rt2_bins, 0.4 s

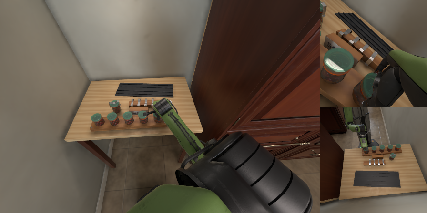R 486 -280 90, 2 -2 -100, 90 -43 2, 40, tips 13 9 124, 14 83 125, 6 45 63, -10 43 56. Base. Camera 107 -41 700, 53 -36 -77, -57 -82 0

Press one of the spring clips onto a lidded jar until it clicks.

0 131 128 133 127 124 130 188 128 125 129 128 130 128 128 128 128 128 128 128 128 128 128
